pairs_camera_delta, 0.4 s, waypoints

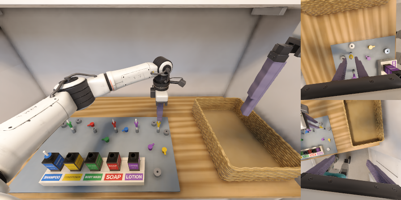R 277 33 237, 0 80 61, 94 21 -27, 128. L 45 79 594, 0 80 60, 0 60 -80, 32. Base. Head 20 37. Camera 563, 0 -80 -60

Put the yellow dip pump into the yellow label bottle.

R: position x=+0 y=+0 z=+0 | L: position x=-1 y=+29 z=+21 rotation rx=+0.2 ry=-0.2 rz=+0.3 | base forward=+0 left=+0 turn_left=+0.0
